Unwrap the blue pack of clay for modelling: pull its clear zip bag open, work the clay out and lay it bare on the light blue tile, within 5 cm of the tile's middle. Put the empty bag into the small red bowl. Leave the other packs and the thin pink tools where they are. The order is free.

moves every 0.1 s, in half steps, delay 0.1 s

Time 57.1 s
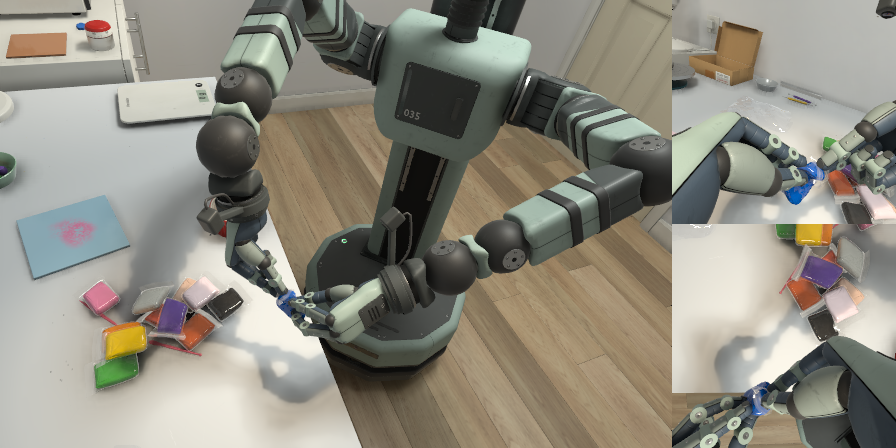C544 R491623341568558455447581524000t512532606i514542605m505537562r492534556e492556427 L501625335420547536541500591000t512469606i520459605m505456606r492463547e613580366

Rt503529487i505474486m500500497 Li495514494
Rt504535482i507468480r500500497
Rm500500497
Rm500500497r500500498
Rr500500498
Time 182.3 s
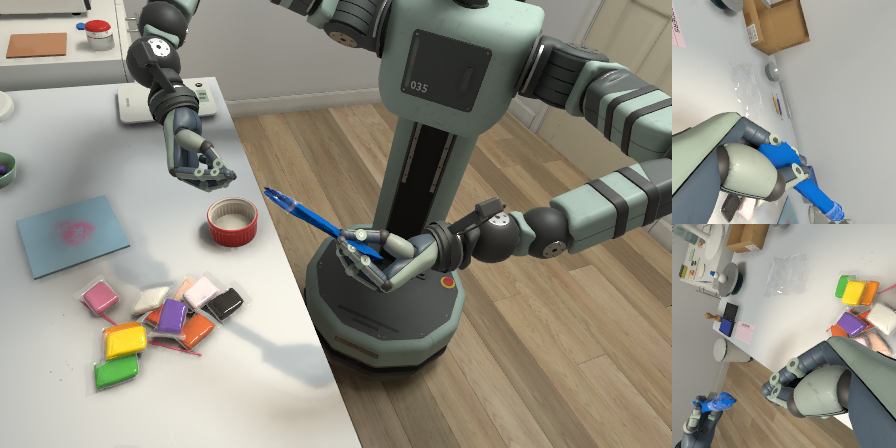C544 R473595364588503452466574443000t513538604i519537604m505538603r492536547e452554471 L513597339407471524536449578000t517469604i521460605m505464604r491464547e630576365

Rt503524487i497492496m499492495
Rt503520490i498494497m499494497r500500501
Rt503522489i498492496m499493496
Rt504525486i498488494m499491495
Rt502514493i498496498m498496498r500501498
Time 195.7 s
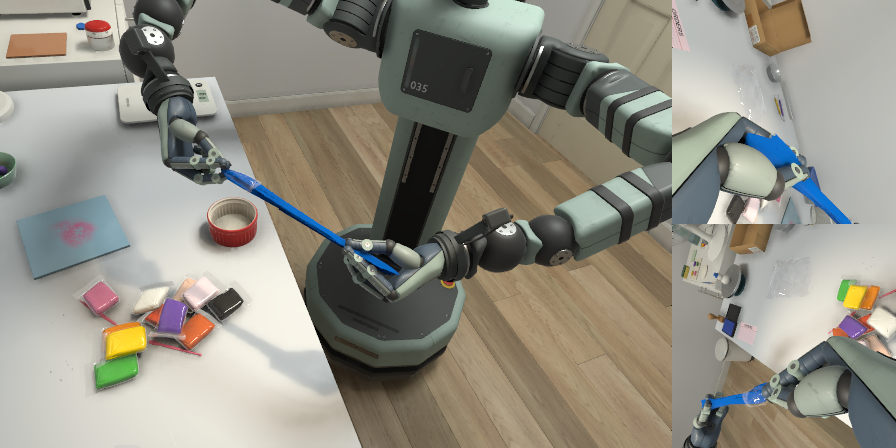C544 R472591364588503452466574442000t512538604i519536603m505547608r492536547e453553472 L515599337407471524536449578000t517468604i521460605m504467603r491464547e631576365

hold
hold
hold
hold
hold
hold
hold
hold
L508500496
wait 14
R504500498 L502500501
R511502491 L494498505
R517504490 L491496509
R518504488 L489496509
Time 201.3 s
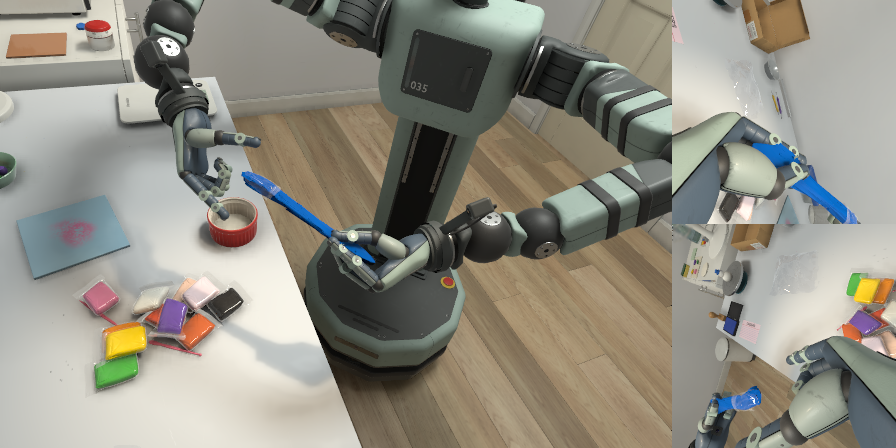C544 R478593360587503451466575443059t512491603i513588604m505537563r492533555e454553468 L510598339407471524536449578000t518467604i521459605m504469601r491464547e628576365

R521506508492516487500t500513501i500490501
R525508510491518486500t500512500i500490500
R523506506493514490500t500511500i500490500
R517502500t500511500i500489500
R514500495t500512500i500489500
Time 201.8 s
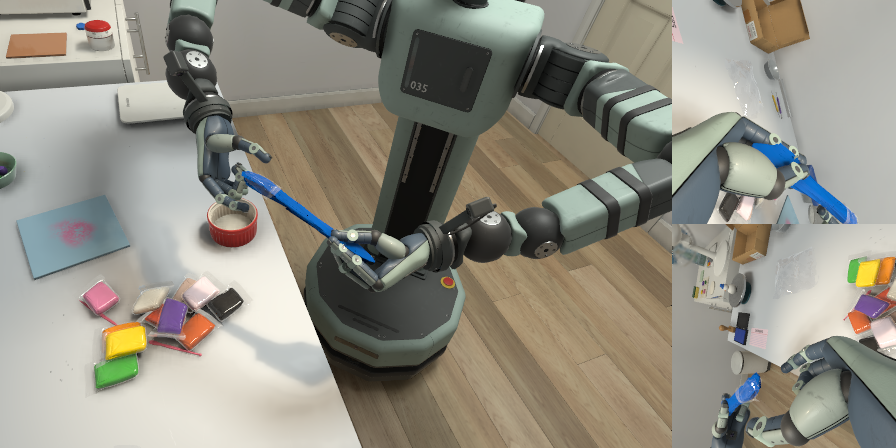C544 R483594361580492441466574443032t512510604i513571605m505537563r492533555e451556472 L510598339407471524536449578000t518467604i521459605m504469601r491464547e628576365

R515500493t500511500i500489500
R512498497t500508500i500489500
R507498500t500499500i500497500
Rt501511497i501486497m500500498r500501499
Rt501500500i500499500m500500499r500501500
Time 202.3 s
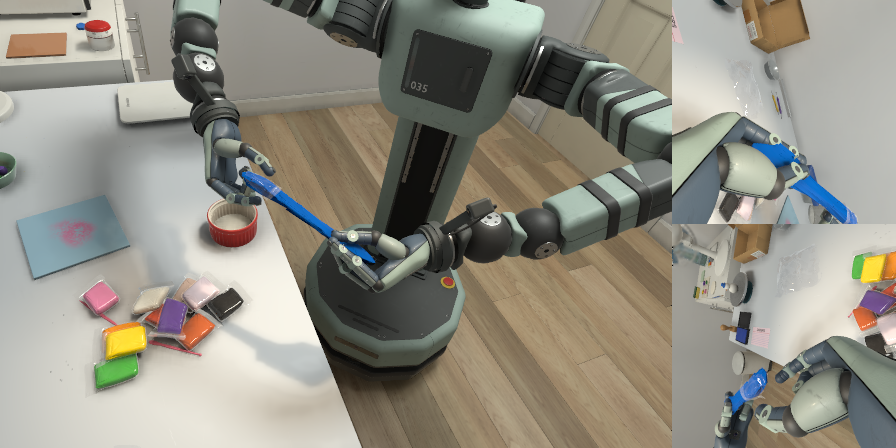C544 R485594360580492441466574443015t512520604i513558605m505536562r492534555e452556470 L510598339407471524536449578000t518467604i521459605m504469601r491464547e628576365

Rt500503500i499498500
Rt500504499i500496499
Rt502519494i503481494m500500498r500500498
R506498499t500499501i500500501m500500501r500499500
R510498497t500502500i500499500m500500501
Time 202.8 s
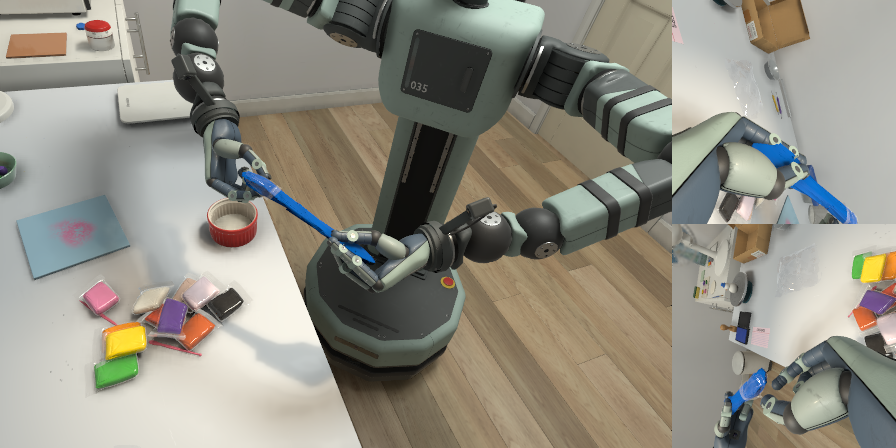C544 R485595359580492441466574443000t514533601i515545602m505536561r492534554e452556470 L510598339407471524536449578000t518467604i521459605m504469601r491464547e628576365

R512496494t499490503i498511503
R513496492
R512496494
hold
hold
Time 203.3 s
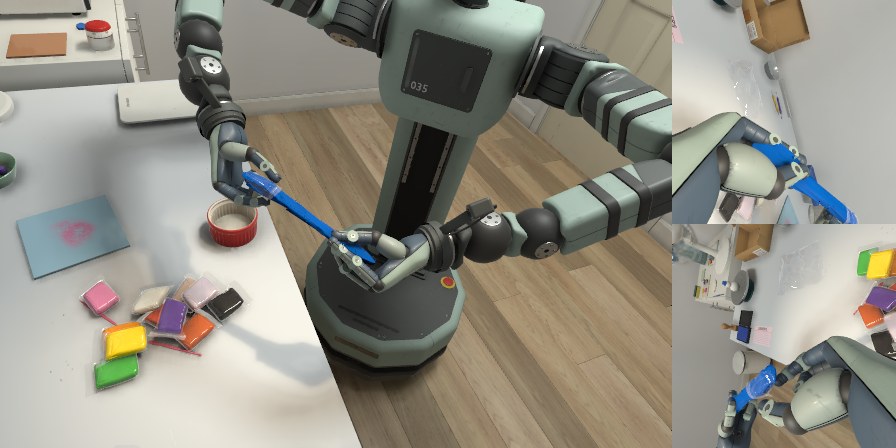C544 R487594358580492441466574443010t513523604i513555605m505536562r492533555e453555468 L510598339407471524536449578000t518467604i521459605m504469601r491464547e628576365

hold
Rt500503500i500498500
Rt500505500i500496500
Ri500496500
Rt500504500i500496500
Rt500504500i501496500
Rt500504500i501496500
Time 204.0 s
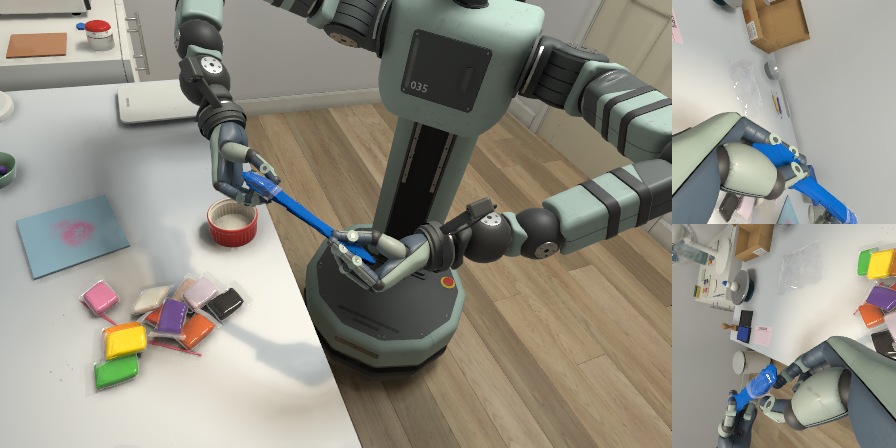C544 R487594358580492441466574443003t513528604i513551605m505536562r492533555e453555468 L510598339407471524536449578000t518467604i521459605m504469601r491464547e628576365

Rt500504500i501495500
Rt500504500i500496500
Rt500504500i500495500
Rt499504500i500495500
Rt500505500i501495499
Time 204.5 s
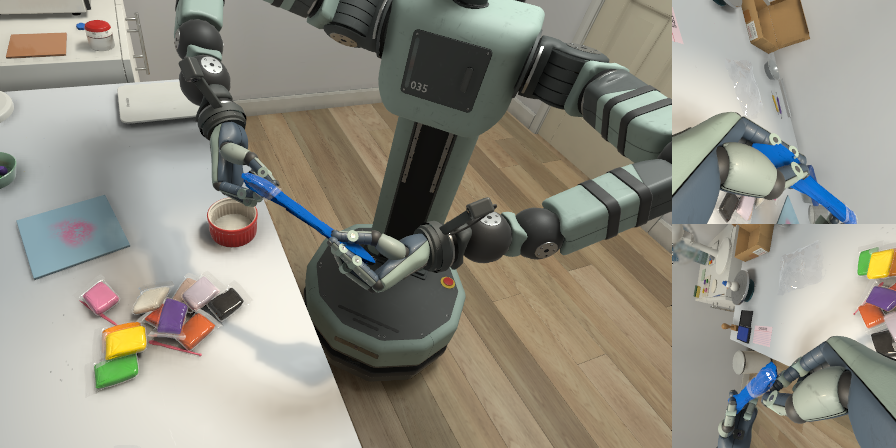C544 R487594358580492441466574443000t513533605i514546606m505536562r492533555e453555468 L510598339407471524536449578000t518467604i521459605m504469601r491464547e628576365

Rt500506500i501493498
Ri500497499
Rt500509497i501493498
Rt501515495i502488495m500500498r500500498
Rt502516494i503486494m500500497
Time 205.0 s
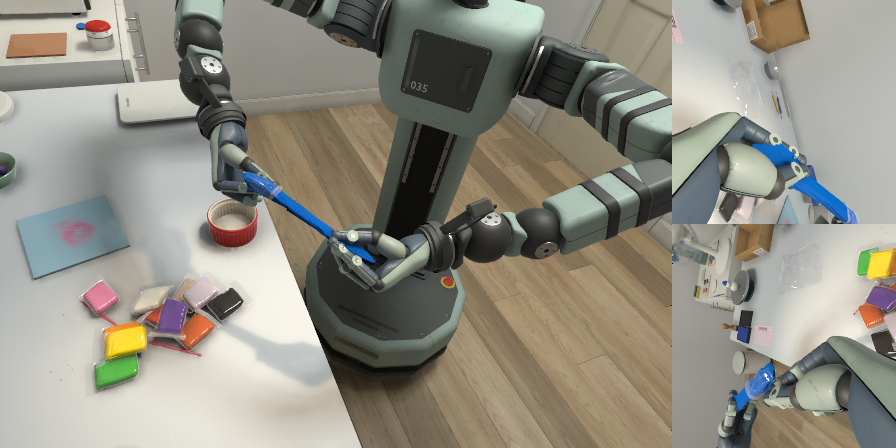C544 R487594358580492441466574443000t511535606i514542605m505536562r492533555e453555468 L510598339407471524536449578000t518467604i521459605m504469601r491464547e628576365

Rr500500497
Rt503515495m500500497
Rr500500498
Rm500500497r500500498
Rr500500498
R499498504m500500497r500500498
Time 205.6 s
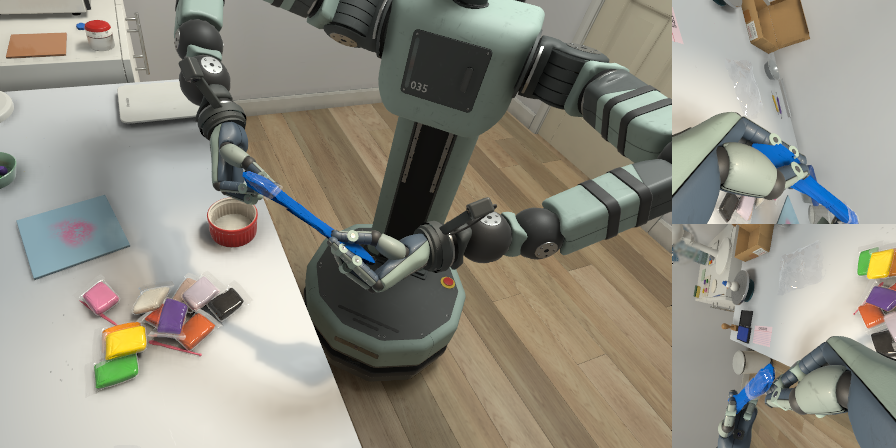C544 R487594358580492441466574443000t509535605i514541605m505537556r492533550e453555468 L510598339407471524536449578000t518467604i521459605m504469601r491464547e628576365

R493496510r500501498
R488496513m500500498r500501498
R487496515t504515495m500501498
R488496513r500501499
R488496513r500501499
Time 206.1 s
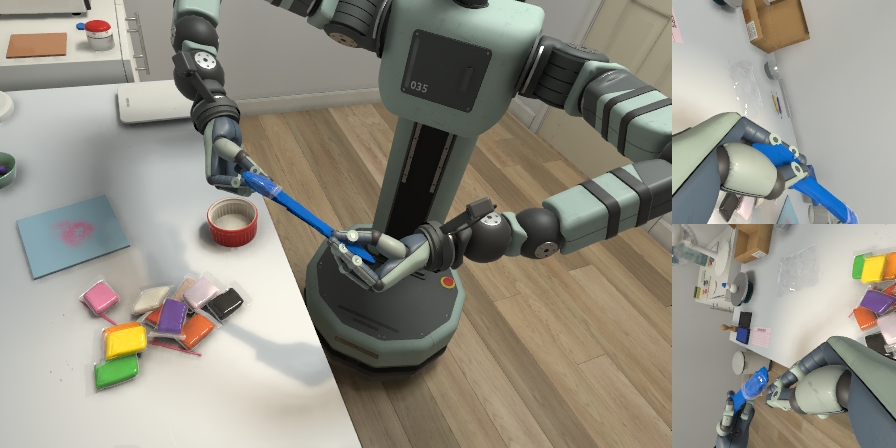C544 R484594360580492441466574443000t509535605i514541605m505537553r492535548e452556471 L510598339407471524536449578000t518467604i521459605m504469601r491464547e628576365

R489496512r500501499
Rt504507498i501497499
Rt503505498i500498499m500500503r500500502
Rt503503499i501500500m500499505r500499504
Rt502504498i501498499m500499505r500499505
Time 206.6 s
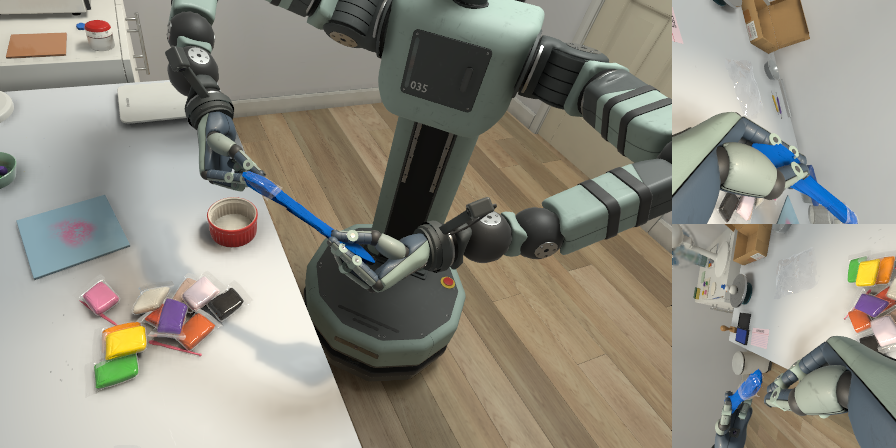C544 R483593362580492441466574443000t511535605i514543605m505537557r492535550e451556473 L510598339407471524536449578000t518467604i521459605m504469601r491464547e628576365

Rt502505498i501496499
Rt502506498
Rt502504499i501496499m500500501
Rt502498499i500502500m500500502r500500501
Rt501491500i499510501m500500503r500499503
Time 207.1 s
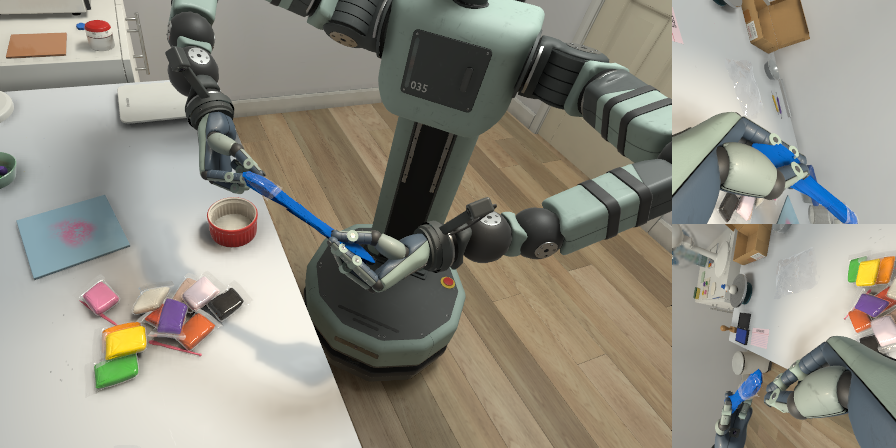C544 R483593362580492441466574443000t511534605i515543605m505536559r492535553e451556473 L510598339407471524536449578000t518467604i521459605m504469601r491464547e628576365

Rt501489499i498516501m500500503
Ri497515501
Rt500495500i498507499
hold
Ri500499499
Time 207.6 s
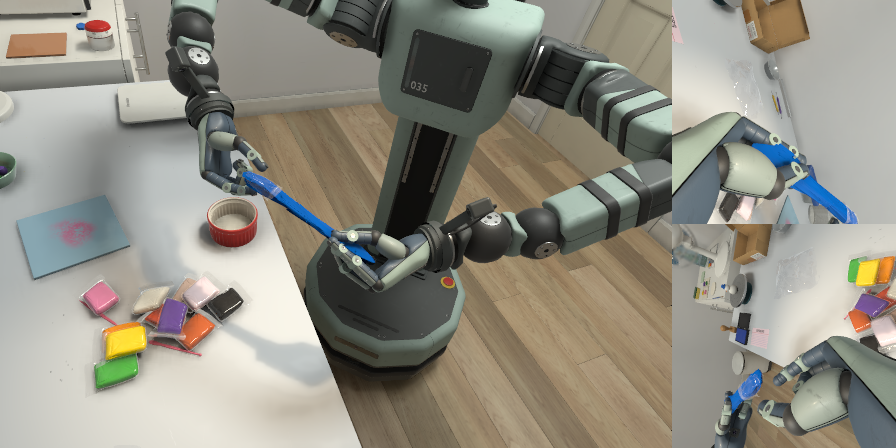C544 R483593362580492441466574443010t512524604i513555606m505536562r492534555e451556473 L510598339407471524536449578000t518467604i521459605m504469601r491464547e628576365

hold
Rt500501500
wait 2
R511500495
R519500487
R524502483
R521502485
R514498488
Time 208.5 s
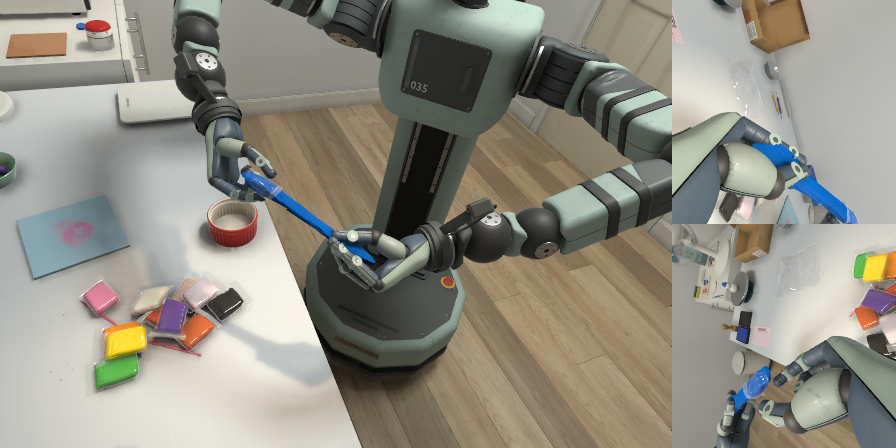C544 R486594358581492441466574443009t512524604i513555606m505536562r492534555e452555469 L510598339407471524536449578000t518467604i521459605m504469601r491464547e628576365

R507494490
R504494495
R503496500
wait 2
R502498501
R503498500
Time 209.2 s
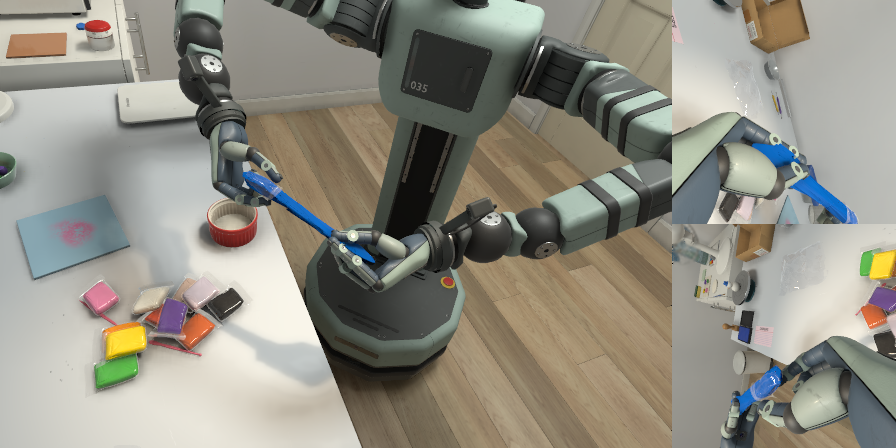C544 R487593357580492441466574443009t512524604i513555606m505536562r492534555e453555467 L510598339407471524536449578000t518467604i521459605m504469601r491464547e628576365

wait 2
Ri500499500
hold
Rt500501500i500498500
Rt500505500i500495500
Ri500494500
Rt501505500i501494500
Rt501504500i501494500
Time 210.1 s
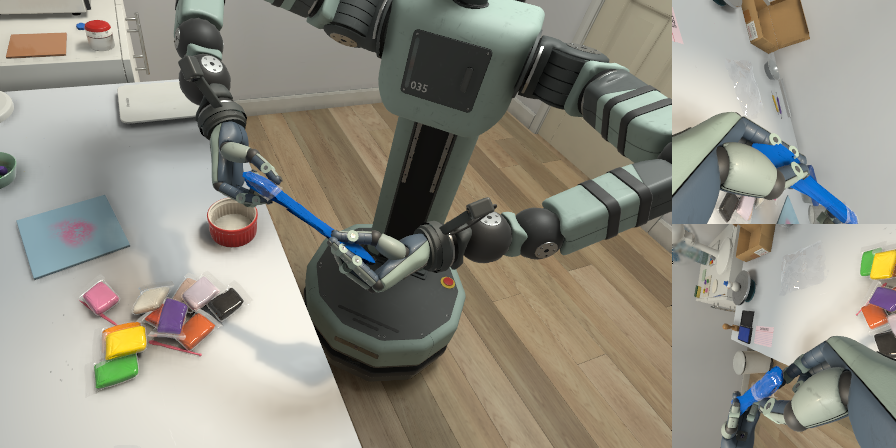C544 R487593357580492441466574443003t512528604i513550606m505536562r492534555e453555467 L510598339407471524536449578000t518467604i521459605m504469601r491464547e628576365

Rt500504500i501494500
Rt500505500i501493499
Rt500505500i501493498
Rt500506500i501493498
Rt500507499
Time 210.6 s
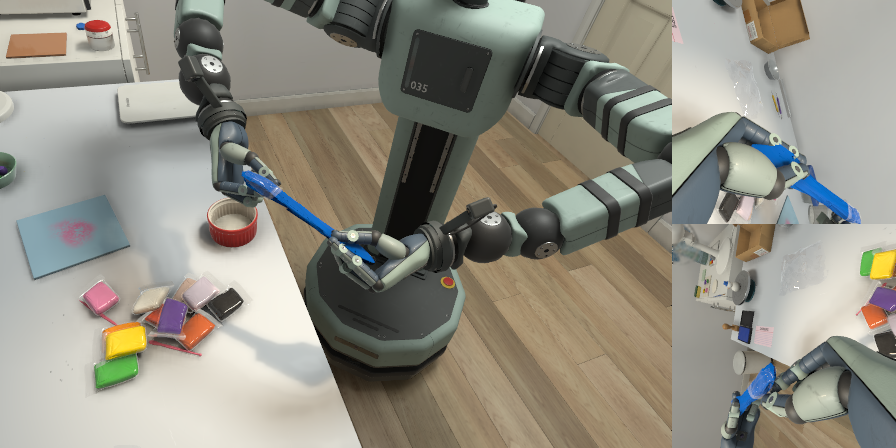C544 R487593357580492441466574443000t512531605i514544606m505536562r492534555e453555467 L510598339407471523536449578000t518467604i522459605m504469601r491464547e628576365

Rt500508499
Ri500496499
Rt501510497i501491497m500500499r500500499
Rt502515495i503487495m500500497r500500497
Ri503486495
Rm500500497
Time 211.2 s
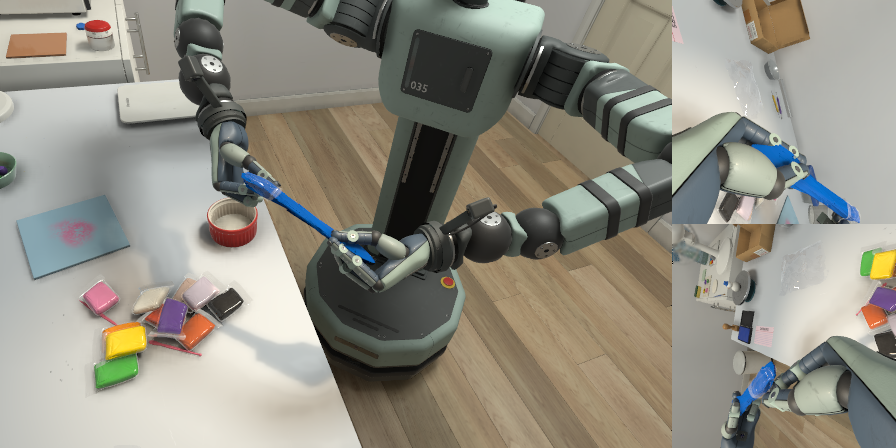C544 R487593357580492441466574443000t513534606i517544606m505537560r492534553e453555467 L510598339407471523536449578000t518467604i522459605m504469601r491464547e628576365

Ri498487495m500500497r500500498
Rr500500498
Rt503508498i498492497m500500497r500500498
Rr500500498
Rr500500498
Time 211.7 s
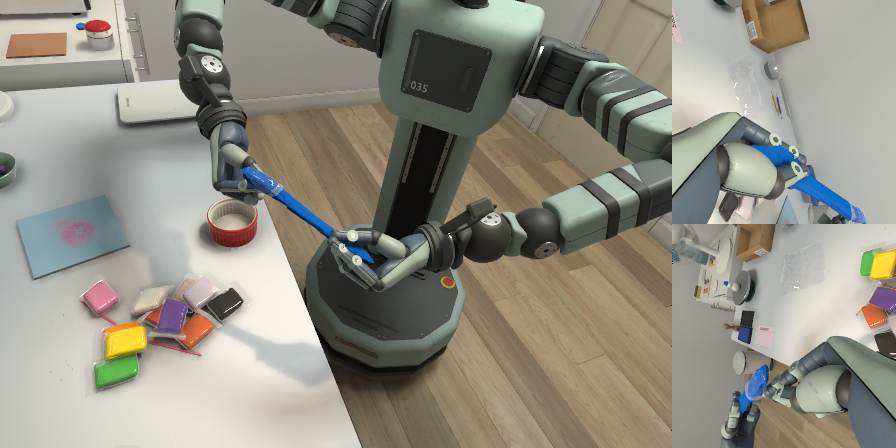C544 R487593357580492441466574443000t508541604i517537604m505537557r492534550e453555467 L510598339407471524536449578000t518467604i522459605m504469601r491464547e628576365

Rt506510497i500492496m500500498r500501498
hold
Rm500500498r500501499
Rm500500498r500501499
Rt507510497
Rr500501499
Rr500501499
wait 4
R497496508
R492496511
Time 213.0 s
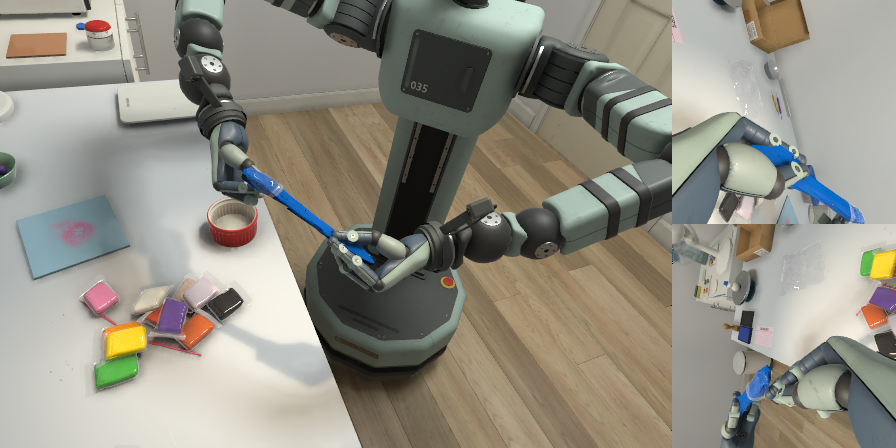C544 R487593357580492441466574443000t507541604i515537603m505539556r492536547e453555468 L510598339407471524536449578000t518467604i522459605m504469601r491464547e628576365

R489496512
R490496510
R495496506
hold
hold
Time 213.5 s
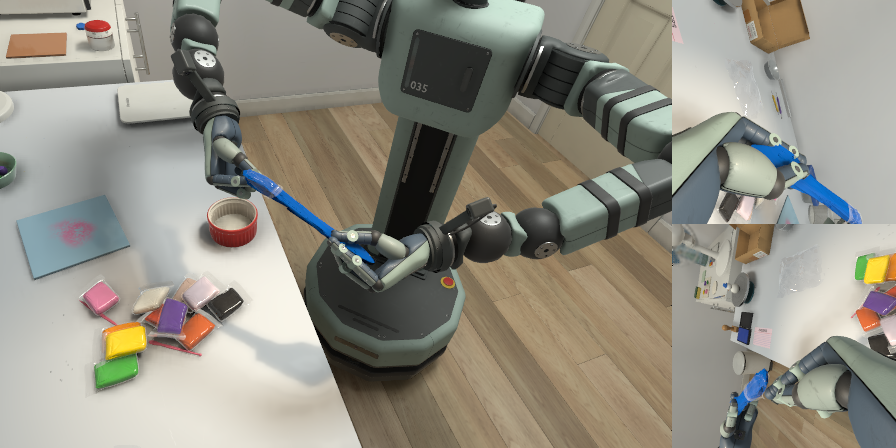C544 R485592359580492441466574443000t507541604i515537603m505539556r492536547e452555470 L510598339407471524536449578000t518467604i522459605m504469601r491464547e628576365

hold
hold
R500498503
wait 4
Rt506498501i499505502r500500501
Rt505496501m500498501r500499504
Rt506503499i500496498m500498502r500498505
Rt507510498i502490496m500498501r500499503
Rt507511497i502490495m500500499r500500499
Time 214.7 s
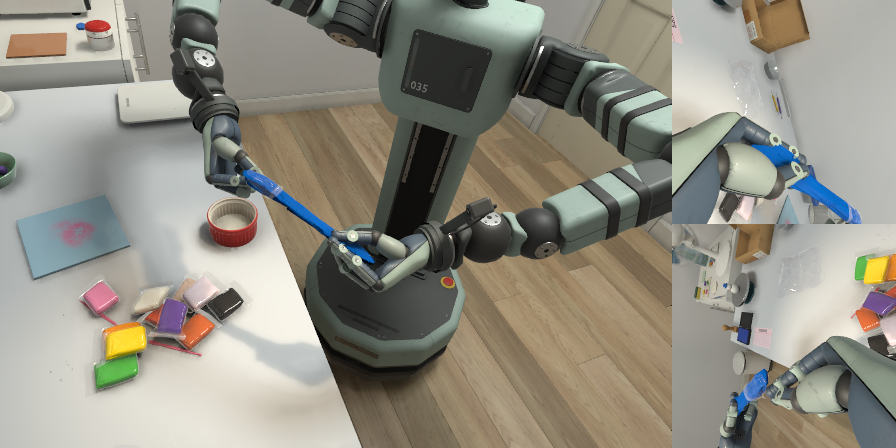C544 R485592359580492441466574443000t506539604i515538604m505537557r492535551e452555470 L510598339407471524536449578000t518467604i522459605m504469601r491464547e628576365

Ri502491496m501500498
Rt507512496m500500498
Rt506498501i499505502m500499499
Rt506497501i500505502m500498502r500499503
Rt506503499i501497499m500498503r500499504
Rt507510497i502491496m500499502r500500502
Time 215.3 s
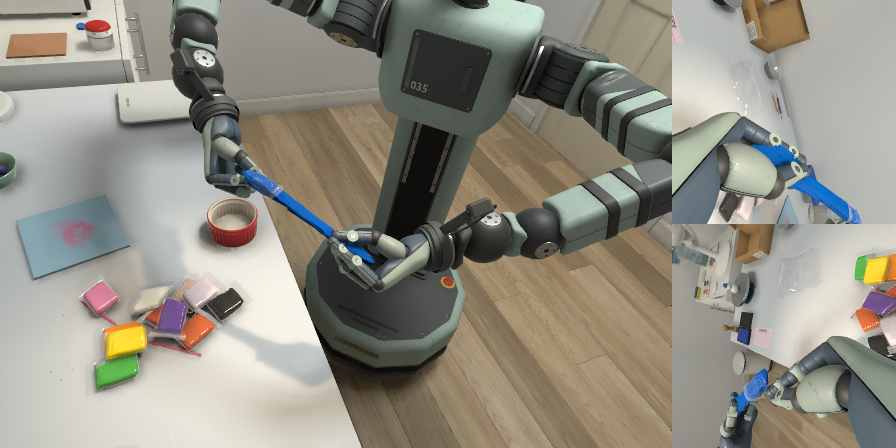C544 R485592359580492441466574443000t507539604i515538604m505536558r492534551e452555470 L510598339407471524536449578000t518467604i522459605m504469601r491464547e628576365

Rt507512497i502490495m500501498r500501498
Ri501491496m500500497r500500498
Rr500500498
Rm500500498r500500498
hold
Rm500500498r500501498
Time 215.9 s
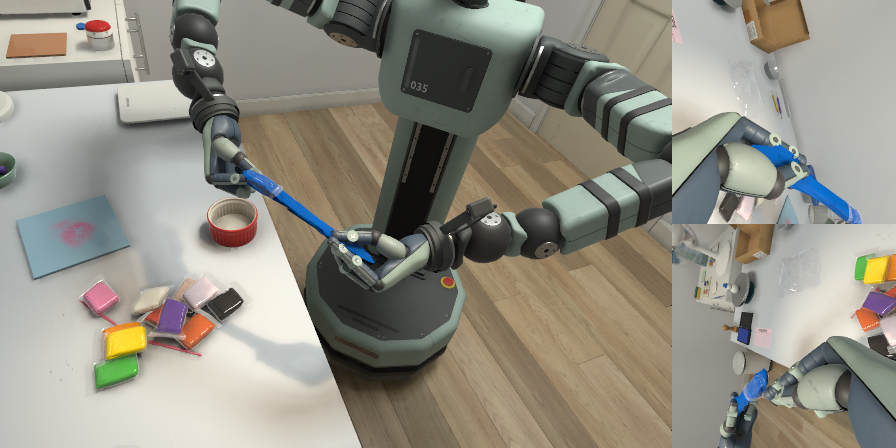C544 R485592359580492441466574443000t507539604i516536603m505539556r492535548e452555470 L510598339407471524536449578000t518467604i522459605m504469601r491464547e628576365

Rm500500498
Rr500501499
Rr500501499
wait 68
Ri501493497
Rt506503500i499504502m500498504
Rt503488503i499520505m499500523r500499502
Rt502465502i500542504m499523545r500498505
Rt505455500i503545502m500545545r500498506
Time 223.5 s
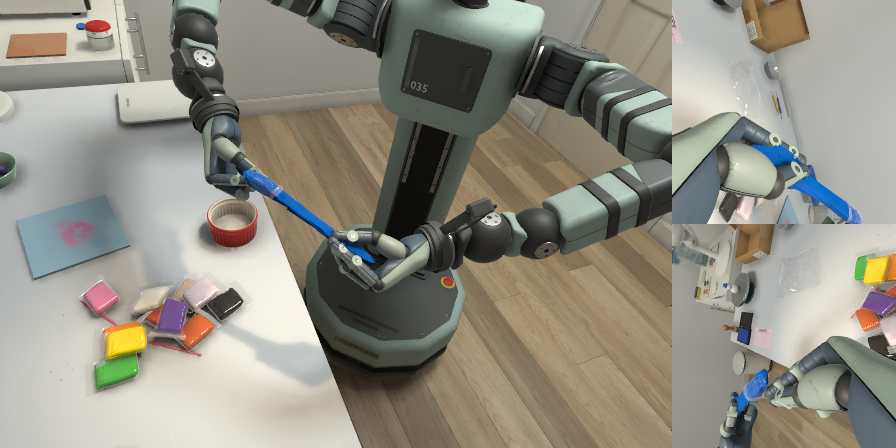C544 R485592359580492441466574443006t509528607i514554608m504538579r492535549e452555470 L510598339407471524536449578000t518467604i522459605m504469601r491464547e628576365

Rt504466498i503532497m501545526
Rt504478496i503513497m501528506r500499504
Ri503509498m501515500
Ri503505499r500500502
Rt500497499
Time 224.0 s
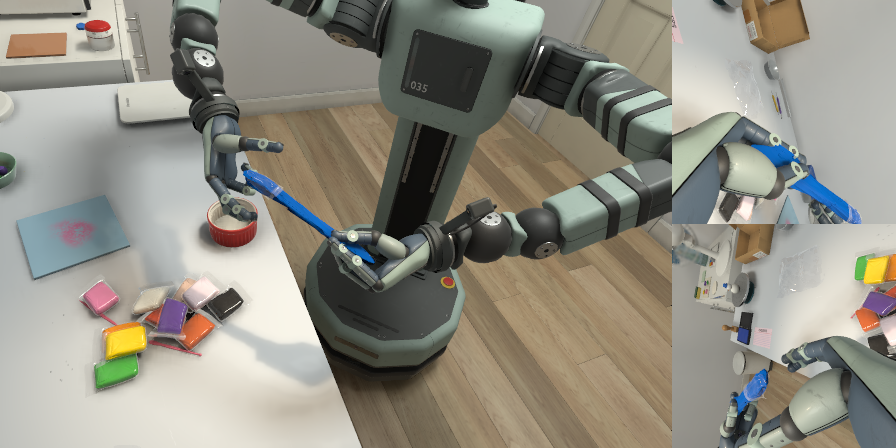C544 R485592359580492441466574443081t513491604i519588605m505588606r492534555e452555470 L510598339407471524536449578000t518467604i522459605m504469601r491464547e628576365

R504496498504498505500t500507501i501493501m500494500
R506492492508494516500t500511501i500489501m500489500
R508486489512492524500t500513501i500489500m500489499
R511486488516490526500t500512500i500490499m500490499
R509486487516490526500t500511500i500490500m500491500
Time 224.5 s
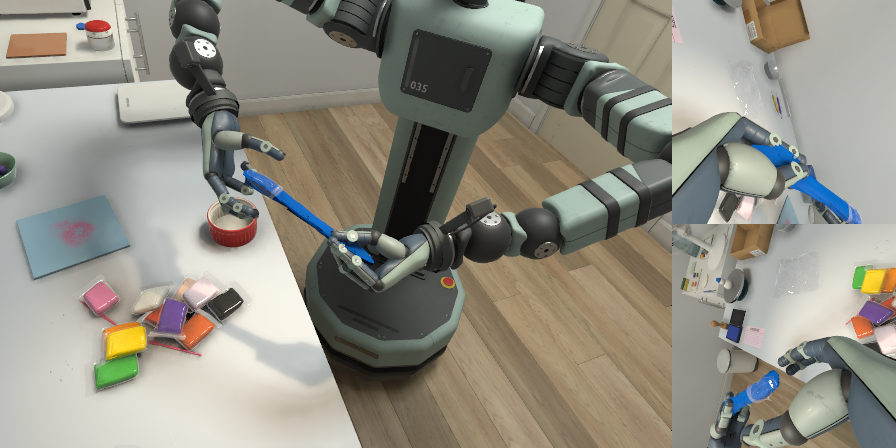C544 R486591356584511447457573447057t513505605i520574605m505575605r492534555e457548466 L510598339407471524536449578000t518467604i522459605m504469601r491464547e628576365

R508486486516490526500t500512500i500490500m500490500
R515492486512492521500t500512500i500489500m500489500
R526500484505496511500t500504500i500495500m500489500
R532506483t500503500i500495500m500495500
R531508485t500503500i500496500m500496500
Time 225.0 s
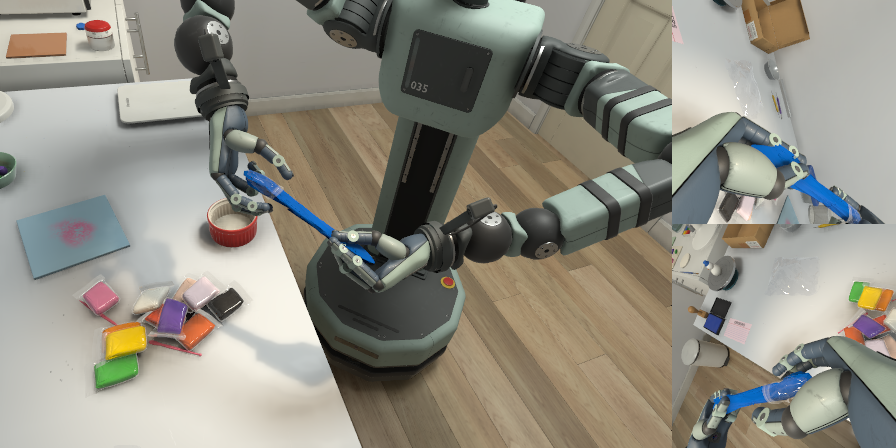C544 R491590352584525452451571450034t513516605i520563605m505561605r492534555e464541458 L511598339407471524536449578000t518467604i522459605m504469601r491464547e628576365

R525508489t500501500i500499500m500500501
R514502495t500504500i500498500m500497500
Rt500501500m500499500
Rt500503499m500498499
Rt499500500m500500499
Rt500503500i500497500m500496500
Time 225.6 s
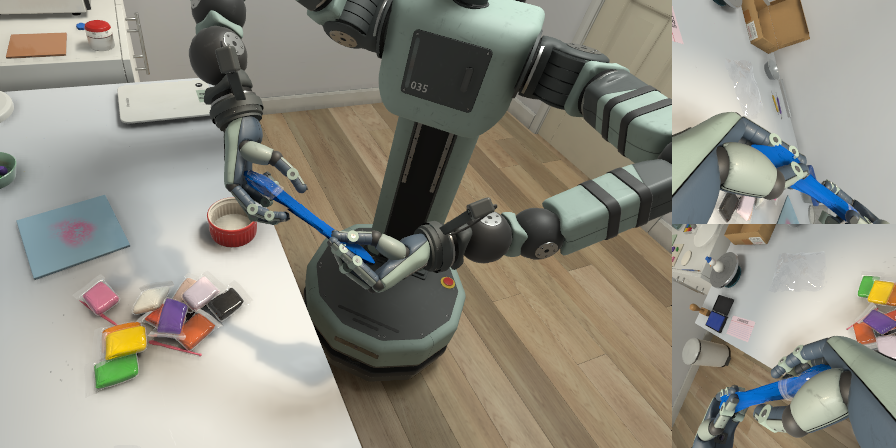C544 R494591350584524452451571450027t513520604i520559605m505559605r492534555e465541456 L510598339407471524536449578000t518467604i522459605m504469601r491464547e628576365

Rt500506500i500494500m500495500
Rt500505500i500495500m500494500
Rt500504500i500495500m500495500
Rt500503500i500495500m500496500
Rt500504500m500497500
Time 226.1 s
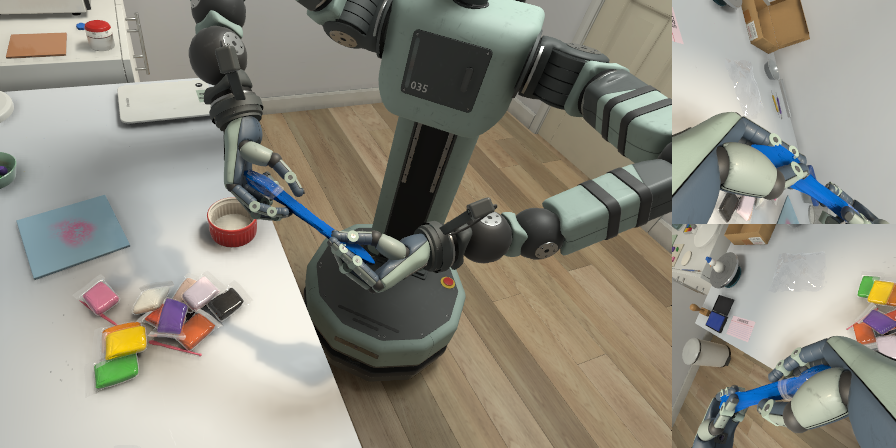C544 R494591350584524452451571450014t513525604i520552605m505552605r492534555e465541456 L511598339407471524536449578000t518467604i522459605m504469601r491464547e628576365

Rt500501500i500499500m500499500
Rt500504499i499498499m500498499r500500499
Rt500504499m500497499r500500498
Rr500500497
hold
Ri500499500r500500498
Rr500501498
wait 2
R496496505
R493496507
